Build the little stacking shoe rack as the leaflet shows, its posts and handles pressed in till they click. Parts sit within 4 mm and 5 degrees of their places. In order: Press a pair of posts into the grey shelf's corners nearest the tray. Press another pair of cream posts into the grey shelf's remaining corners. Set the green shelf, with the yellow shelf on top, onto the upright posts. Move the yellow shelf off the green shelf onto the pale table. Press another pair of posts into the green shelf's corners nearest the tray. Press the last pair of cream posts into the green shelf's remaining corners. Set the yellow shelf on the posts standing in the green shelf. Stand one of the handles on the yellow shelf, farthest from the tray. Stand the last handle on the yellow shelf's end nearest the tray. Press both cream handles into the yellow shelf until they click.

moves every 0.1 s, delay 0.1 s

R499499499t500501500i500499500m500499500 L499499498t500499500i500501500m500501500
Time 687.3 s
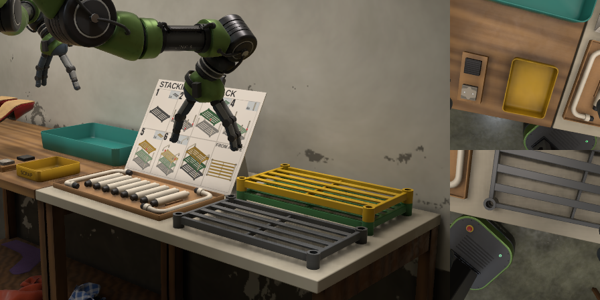C513 R489579626502600506592501460126t500425646i512574647m488574647e435511565 L377568772506600507583499445126t500575645i512426647m488426647e359513692

R499499499500501500500t500509500i500491500m500491500 L504501494500498500500t500491500i500509500m500509500
R498499499501503499500t500512500i500488500m500488500 L513504486499495501500t500488500i500512500m500512500
R498500499501506499500t500511500i500489500m500489500 L524508476498491502500t500489500i500511500m500511500
R498500499501508499500t500510499i500490499m500490499 L533511468498488503500t500489500i500511500m500511500
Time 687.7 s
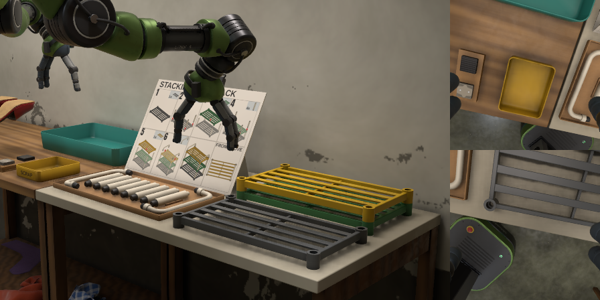C513 R489578626502600506591501459112t500435646i512564647m488564647e434511565 L379569770505600506585499448113t500566646i512436647m488436647e360514690

R498500499502510498500t500511500i500489500m500489500 L539513461498487503500t500489500i500511500m500511500
R497500500502512498500t500511500i500489500m500489500 L545513455498489502500t500489500i500511500m500511500
R496501500502512498500t500512500i500488500m500488500 L547512451499492501500t500489500i500511500m500511500
R496500501502513498500t500511500i500489500m500489500 L549510449t500489500i500511500m500511500
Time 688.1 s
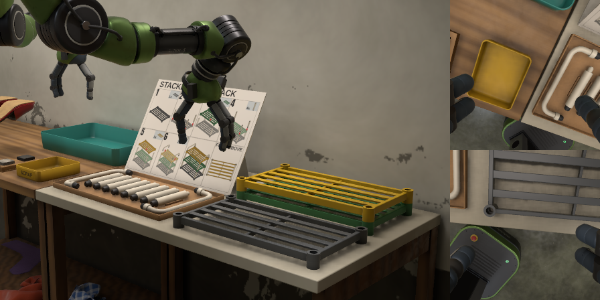C513 R488579626505600508584500446084t500448646i512550647m488550647e430514562 L395574755500600504592501461085t500552646i512449647m488449647e365522674

R496501500502513498500t500511500i500489500m500489500 L548508449501501499500t500489500i500511500m500511500
R497500501502513498500t500511500i500488500m500488500 L548505448501506498500t500489500i500512500m500512500
R497501500502512498500t500512500i500488500m500488500 L548503447502510497500t500489500i500512500m500512500
R497501501502512497500t500512500i500488500m500488500 L548502447502513496500t500488500i500512500m500512500
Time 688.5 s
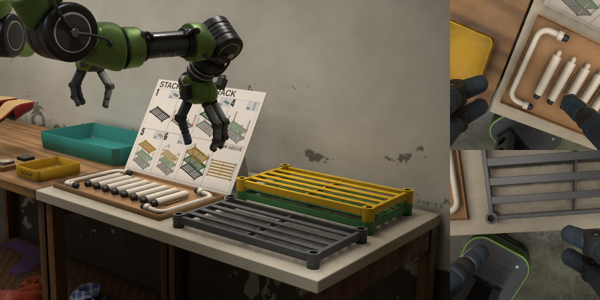C513 R487579627508599508576499435062t500460646i512539647m488539647e427517560 L410576740501600505591501459063t500541646i512461647m488461647e367525663

R496501500502512497500t500512500i500488500m500488500 L547501446503516496500t500488500i500512500m500512500
R496500500502513498500t500513500i500488500m500488500 L547499447503518495500t500487500i500513500m500513500
R496500500502513498500t500506499i500495499m500495499 L547498446503520495500t500495499i500504499m500504499
R497500501502513498500t500518494i500486496m500486496 L547497447504522494500t500483494i500514496m500514496
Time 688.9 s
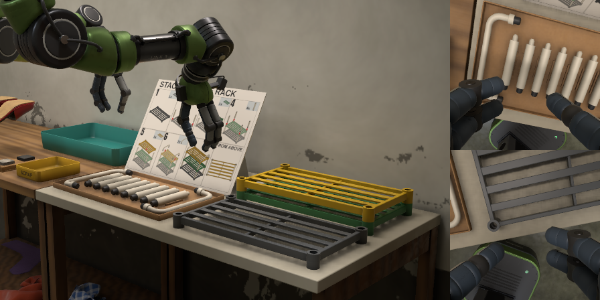C513 R486580627512599509566499425033t500474646i512525647m488525647e423519557 L426577722506599508582499442035t500526646i512475647m488475647e367528653

R497501501502512498500t500505499i500496499m500496499 L546498446504522494500t500496499i500503499m500503499
R497501501502512498500t500515495i500488497m500488497 L546499446504522494500t500485495i500512497m500512497
R497501500502513498500t500495503i500503502m500503502 L546500446503521495500t500504503i500498502m500498502
R497501500502513497500i500503502m500503502 L546501446503520495500t500493498i500506499m500506499
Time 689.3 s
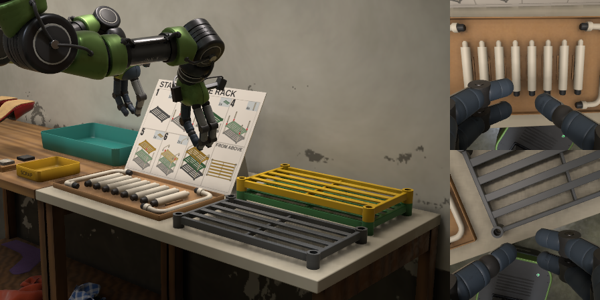C513 R486580628516598509553499415011t500487642i512515644m488515644e418522555 L444576702516598510562498421013t500514642i512484645m488484645e367528646

R497500500502513497500 L545503445503520495500t500507503i500496502m500496502
R497500501502512498500t500496501 L545504445503519495500i500497501m500497501
R497500501502512498500 L543505447503518496500
R497501501502512498500 L541506450502516496500
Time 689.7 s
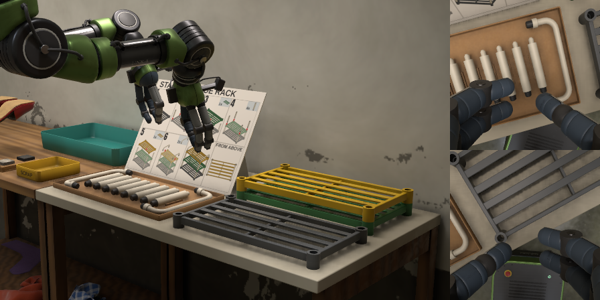C513 R485580628519598508541499409024t500479645i512520647m488520647e415523553 L458578685522597510545499411021t500520645i512481646m488481646e368528645

R497501500501511498500 L537507455502513496500
R497500500501509498500 L532506461502511497500
R498500500501507498500 L524505469501508498500
R498500500501505499500 L517503477501506498500
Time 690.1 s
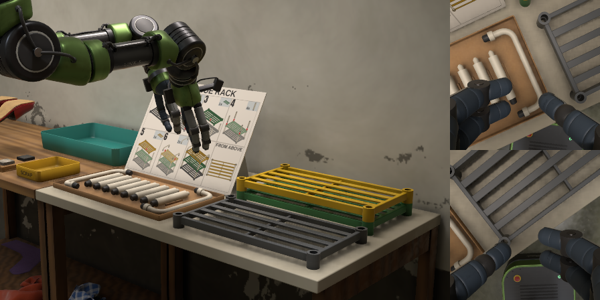C513 R485581629522597507529500404024t500479645i512520647m488520647e412524552 L471580671526596509530500405024t500521645i512480646m488480646e372528645

L511502485500504498500
hold
hold
hold
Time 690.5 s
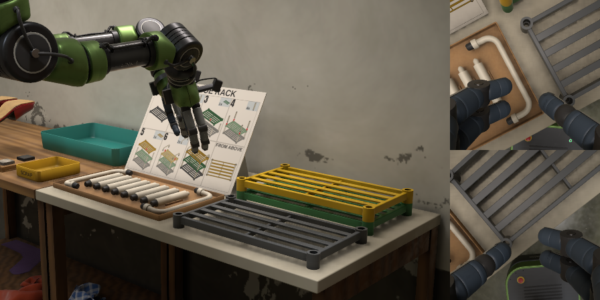C513 R484581629523597507526500403024t500479645i512520647m488520647e411525551 L475581666528596508526500403024t500521645i512480646m488480646e374528645

L499499499
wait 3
R498499498 L498499499
L498498499
hold
hold
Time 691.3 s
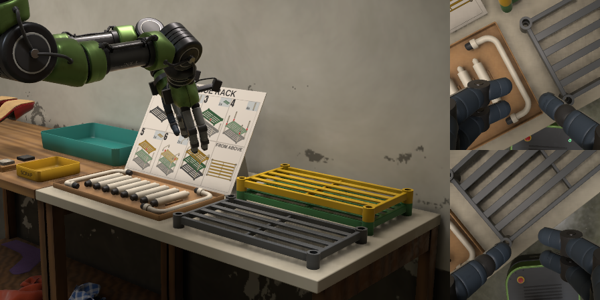C513 R484581629523597507526500403024t500479645i512520647m488520647e411525551 L474581666528596508526500403024t500521645i512480646m488480646e374528644

hold
B500500501
B503498508
B507495521
L500500499 B511492535
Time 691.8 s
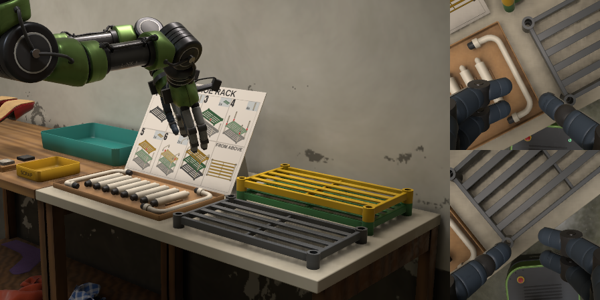C513 R484581632523597507529500404025t500479645i512520647m488520647e413525552 L473581668528596508529500404024t500521645i512480646m488480646e374528644

B515489547
B518487558
B521485566
B523484571
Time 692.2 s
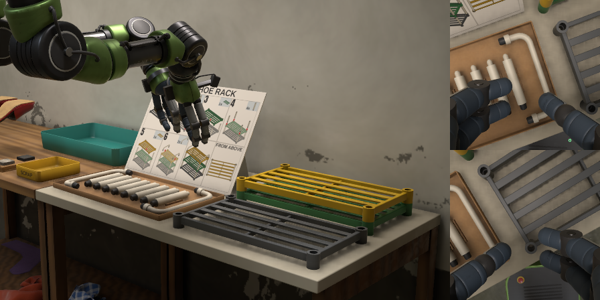C513 R483581650521597511545500410025t500479645i512520647m488520647e426525559 L466581684526596513544500410024t500521645i512480646m488480646e372528644

B524484573
B523484573
B522485569
B520486563
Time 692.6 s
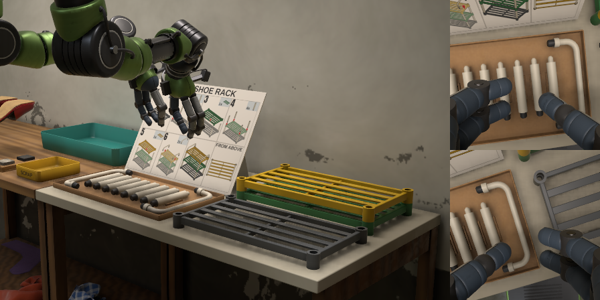C513 R476581672519597515563500422025t500479645i512520647m488520647e440525571 L452581702523596518563500422024t500521645i512480646m488480646e369528642

B518488555
B514490544
B510493531
B505496517
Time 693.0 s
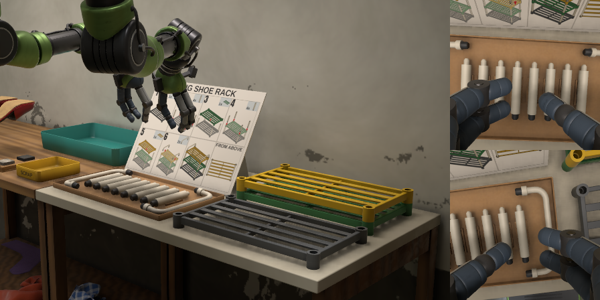C513 R470581686516597518573500432025t500479645i512520647m488520647e448525581 L442581712520596521573500432024t500521645i512480646m488480646e368528641

hold
hold
hold
hold
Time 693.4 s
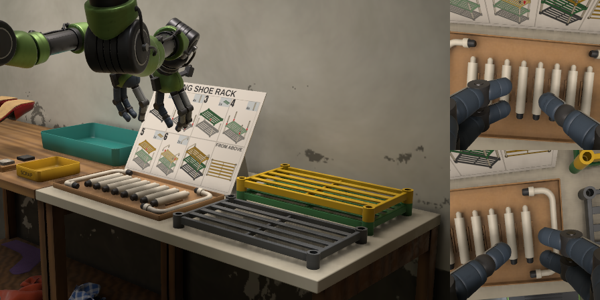C513 R469581686516597518574500432025t500479645i512520647m488520647e449525581 L441581712520596522574500432024t500521645i512480646m488480646e367528641

hold
hold
R500503499e500503501 L500503499e500503501
R499508498e500509501 L499508498e500509500
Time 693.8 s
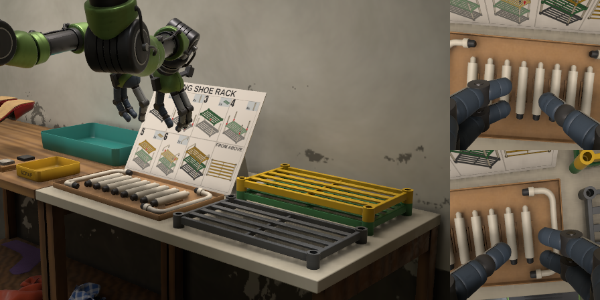C513 R469581687516597518574500432025t500479645i512520647m488520647e449525581 L441581712520596522574500432024t500521645i512480646m488480646e368528641

R499516498e500517501 L499516498e500517501
R499523499e500523501 L499523499e501523501
R500530499e501526501 L500530499e501526501
R500531499e501526501 L500531499e501527501
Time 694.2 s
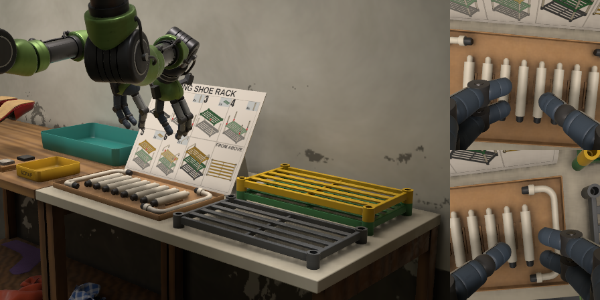C513 R469589686516597518574500432025t500479645i512520647m488520647e449532581 L441589712520596522574500432024t500521645i512480646m488480646e368535641

R500529499e500526501 L500529499e501526501
R500526499e500526501 L500526499e501526501
R500525499e500526501 L500525499e501526501
R500526499e500526501 L500526499e501526501
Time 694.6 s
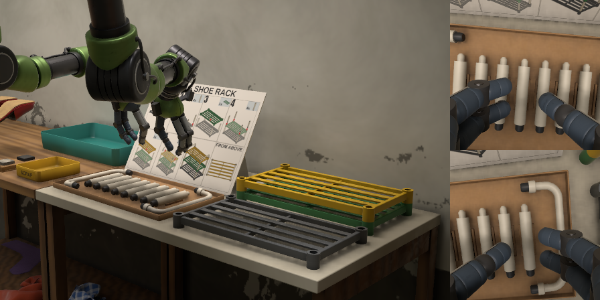C513 R469597686516597518574500432025t500479645i512520647m488520647e449538581 L441597712520596521574500432024t500521645i512480646m488480646e368541641

R500526499e500526501 L500525499e501526501
R500525499e500526501 L500524499e501526501
R500525499e500526501 L500525499e501526501
R500525499e500526501 L499525499e501526501
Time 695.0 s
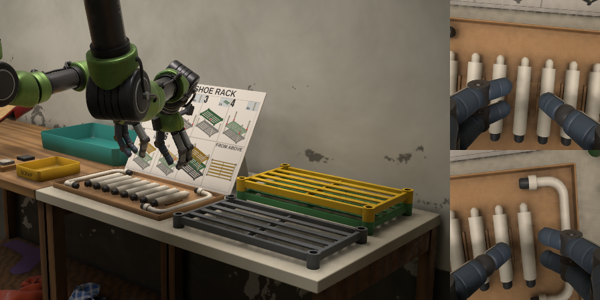C513 R469608686516597518574500432025t500479645i512520647m488520647e449550581 L441607712520596522574500432024t500521645i512480646m488480646e368553641

R499525499e500526501 L499525499e501526501
R499521499e500526501 L499521499e501526501
R499515499e500522501 L500515499e501522501
hold
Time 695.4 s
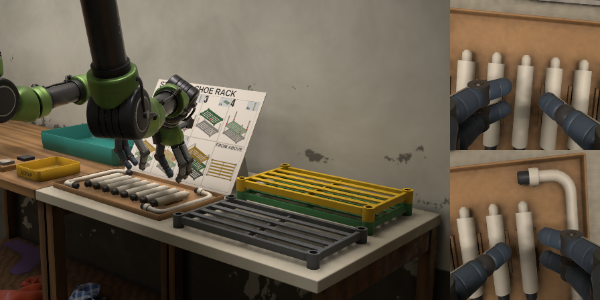C513 R469615686516597518574500432025t500479645i512520647m488520647e449558581 L441615712520596522574500432024t500521645i512480646m488480646e368561641

R500502499
hold
hold
R501502500497500502500t500501500i500499500m500499500 L500502500497500502500t500499500i500501500m500501500
R502504501495500505500t500505499i500495499m500495499 L501504501495500505500t500493498i500505499m500505499
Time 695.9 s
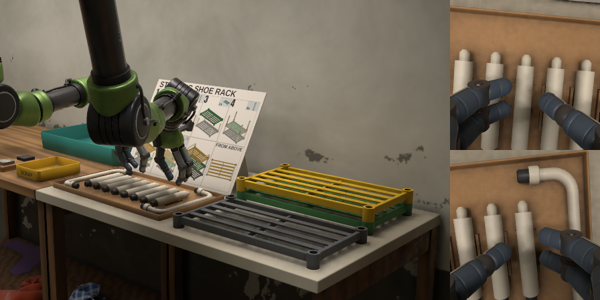C513 R469616686516597518574500432025t500479645i512520647m488520647e449559582 L441616712520596521574500432024t500521645i512480646m488480646e368563641

R503506503491500508500t500503499i500497499m500497499 L503507502491500508500t500496499i500503499m500503499
R504508503489500510500t500501500i500499500m500499500 L504508503489500510500t500490497i500507498m500507498
R504508504487500511500 L504509503487500512500t500503501i500498501m500498501
R504509504487500512500t500498501 L503510504487499512500
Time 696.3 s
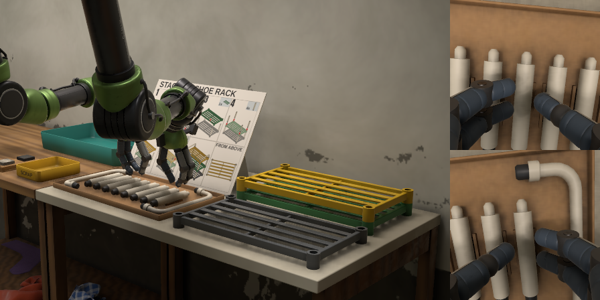C513 R470618687507599508574500432019t500482645i512517646m488517646e453556590 L442618713511599511574500432013t500514643i512485645m488485645e374560649

R503511504488500511500i500501500m500501500 L503511503488499511500
R502513502490500509500 L502513502490500509500
R501513500494499506500 L501513500494500506500
R501513499497500503500 L500513499497500503500
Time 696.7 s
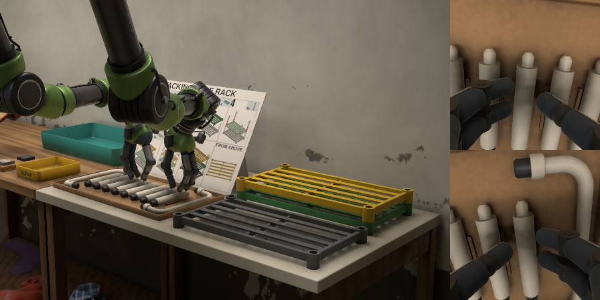C513 R470622688496600495574500432021t500480646i512518646m488518646e457551599 L442622714499600499574500433021t500519645i512481647m488481647e379557656

R500511499 L500512499
R500510499 L500510499
R500509499 L500509499
R500508499 L500508499
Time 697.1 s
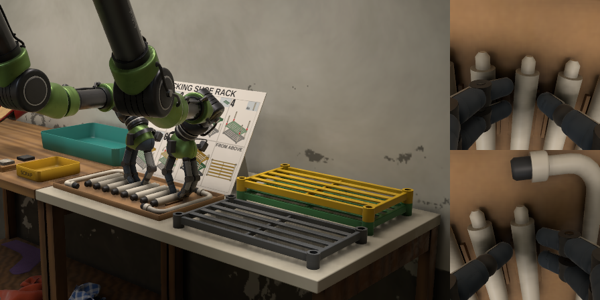C513 R471626688493599492574500433021t500480646i512519646m488519646e458549602 L442626714496600496574500433021t500520645i512481647m488481647e381556659

R500505499
hold
Lt500502501
Li500497501
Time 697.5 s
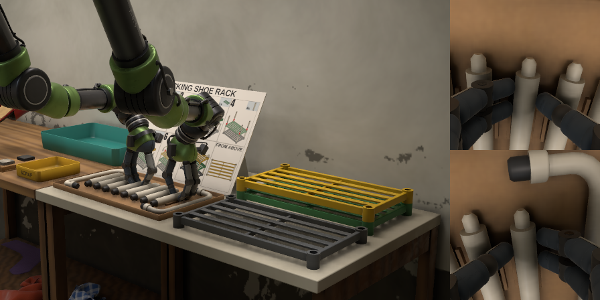C513 R471628688493599493574500432020t500481645i512519646m488519646e459548603 L443627714497600497574500433018t500518645i512483646m488482646e381556659

Lt500503502
Rt500498500 Lm500498501
Rt500504500i500496500m500495500 L498506499t500490496i500508497m500509497
R499503500 L498507499t500477488i500518492m500519492
R499504500 L498508499t500467480i500526488m500527487
Rt500505498i500496499m500495498 Lt500469481m500525488
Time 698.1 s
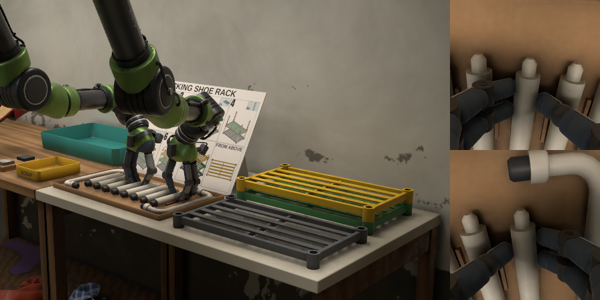C513 R471628688493599493574500432018t500482646i512518646m488517647e459548603 L443627714496600497574501433014t500516644i512485645m488484646e382556659

R500502499t500518492i500486495m500485494 L498505499t500470482
R500498499t500529484i500477490m500476489 L498501499t500471483
R500489499t500530483i500476489m500474488 L498493498
R500479498t500530483i500475488m500473487 L498482496499500499500
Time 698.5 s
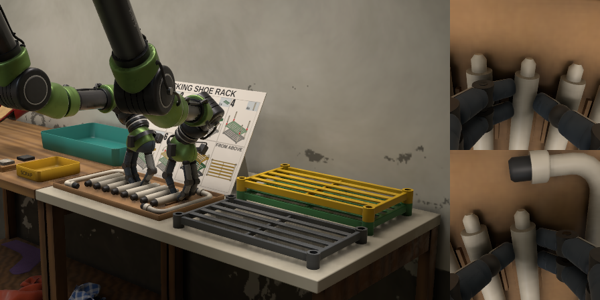C513 R471628688493599493574500433015t500484644i512516646m488516646e459548603 L443627714496600498574501433013t500515643i512484645m488484645e382556659

R502470497504499498500t500530482i500473487m500472486 L499472488501501496500
R505466494508497495500 L499466476504502492500
R509469492513496493500 L499469461507504488500
R512476490517495491500t500529483 L498476450510505485500
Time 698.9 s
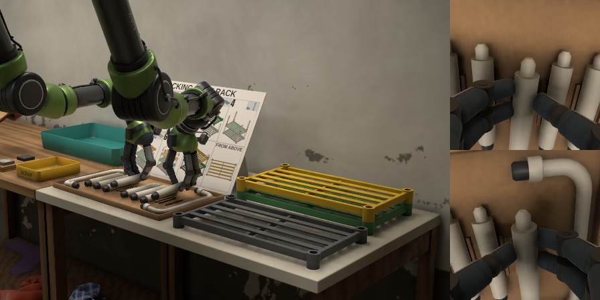C513 R472620688495600496575501433014t500486643i512517646m488516646e457552598 L443620711500600498574499432013t500515643i512484645m488484645e378558654

R514484490519495491500 L499483445511506482500
R515487490519494490500 L500488443512506481500
R516488490520494490500 L501489445511506481500
R515489490520494489500 L503489448512506481500
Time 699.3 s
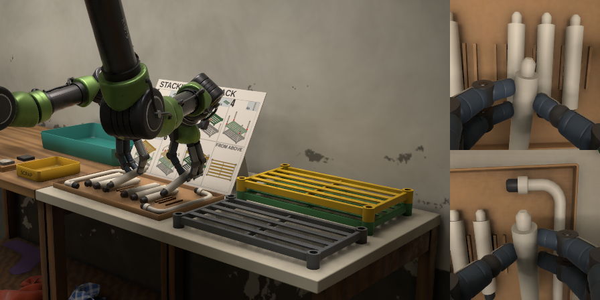C513 R476613686505598517579506439014t500486643i512517646m488516646e454558586 L443613694520598510568494427013t500515643i512484645m488484645e364564635

R515489490520495489500 L504488452512506481500
R515489490520495489500 L507488455512506480500
R515489490520495490500 L509488459512506480500
R516489490520494490500 L511489463511506481500t500472484i500526488m500526488
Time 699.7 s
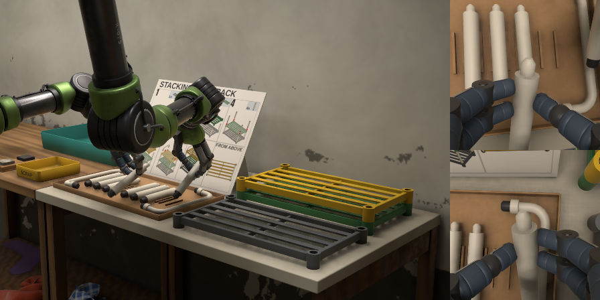C513 R483608683517589542584509447014t500486643i512517646m488516646e449562571 L445609676544587522560489421013t500515643i512484645m488484645e346562616

R516489491520494490500 L513489466512506481500
R516490491520495489500 L514489469512506481500
R515490490520495489500 L515489470512506480500
R515490490520495489500 L516489471512506480500
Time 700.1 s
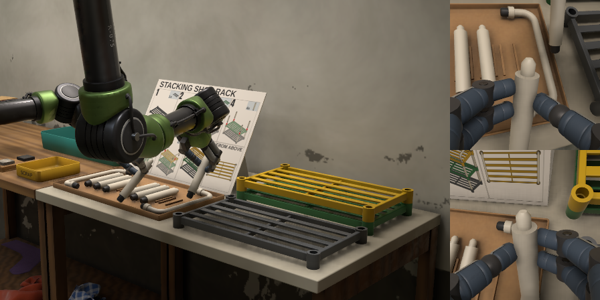C513 R488605680523574563589510455014t500486643i512517646m488516646e446563562 L450605665564571529552488415013t500515643i512484645m488484646e336559611

R515489491520494489500 L517490471512506480500
R516490491520495489500 L518490472512506481500
R516490491520495490500 L519490472512506481500
R516490491520495490500 L520490472512507481500
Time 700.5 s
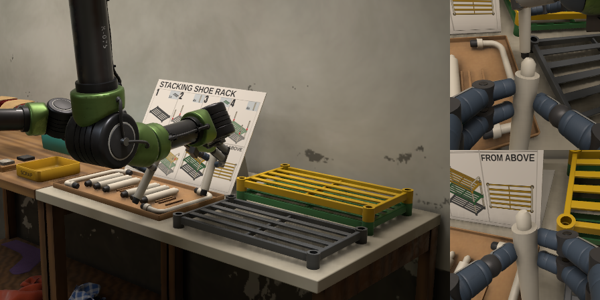C513 R493601678526557578592509462014t500486643i512517646m488516646e444564558 L456601656578553533544489411013t500515643i512484645m488484646e330558612

R516489491520494489500t500528484i500472486m500471485 L521491472512507481500
R516490491520494489500 L521491472512506481500
R515491492519495489500 L521491473512506481500
R515492493518496490500 L520492475511505483500
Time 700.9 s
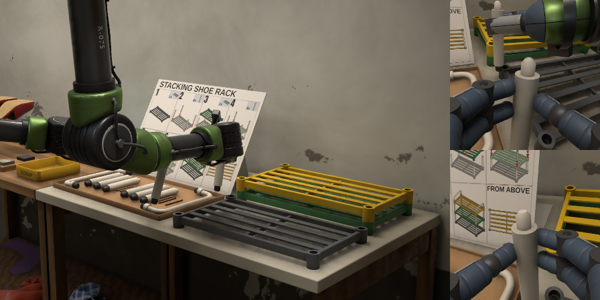C513 R498597675526534590595505470014t500485643i512516646m488516646e443564557 L463598647590529532535493407013t500515643i512484645m488484646e329558617

R512497494515496492500 L516497479509504485500
R510504495512497494500 L513505484507504488500
R506509496508498496500 L508510489505503492500
R503511497 L504511494
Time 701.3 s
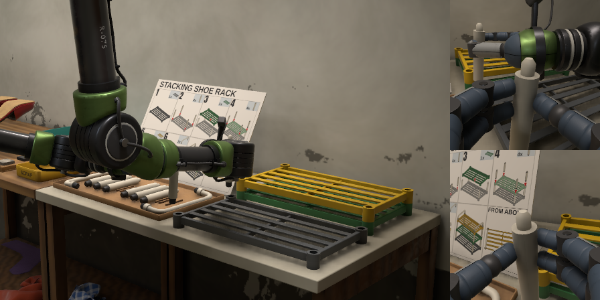C513 R503596673524514596597500476014t500485643i512516646m488516646e446564559 L469596639595509529530497405013t500515643i512484645m488484646e333560622

R500508499 L501509497
hold
hold
hold
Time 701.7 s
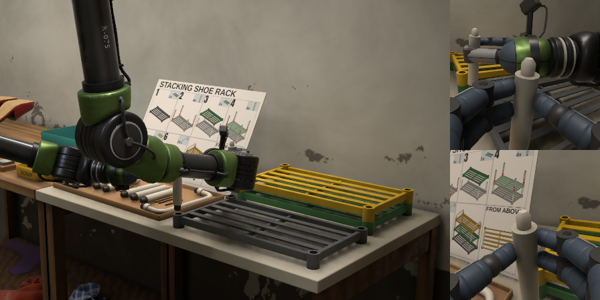C513 R504599673524510597597499476014t500485643i512516646m488516646e448563560 L471599638596505528528499404013t500515643i512484645m488484646e335561623

hold
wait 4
R498500500499500500500t500528485i500472485 L500500499
R498500500496500500500 L501502498501500499500
R498501500494500500500
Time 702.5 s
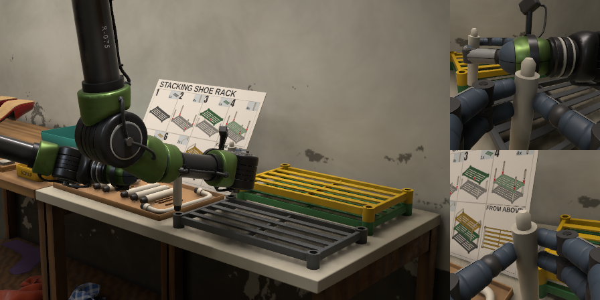C513 R504599673524512596597499476014t500485643i512516646m488516646e447563560 L471600638596505528528499404013t500515643i512484645m488484646e336561624

R499501500493500500500 L501502499
R499501499494500500500
R499503499 L500502499
R499504499 L499503499t500472485i500527487m500526487
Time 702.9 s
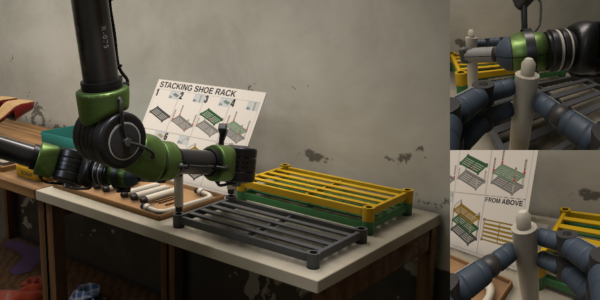C513 R503600673524518595597498476014t500485643i512516646m488516646e447564560 L471600638596504528528499404013t500515643i512484645m488484646e336561624

R500505500 L499505499
R500505500 L499505500
R500505500 L499506500
R499506499 L499506499
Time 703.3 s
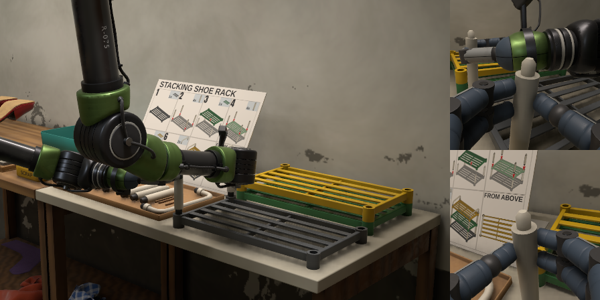C513 R503602673524519595597497476014t500485643i512516646m488516646e447563560 L471602638596504528528499404013t500515643i512485645m488484646e337561624

R499505499 L500506499
R499506499 L500506499
R499506500 L500506500
R499507500 L499505500
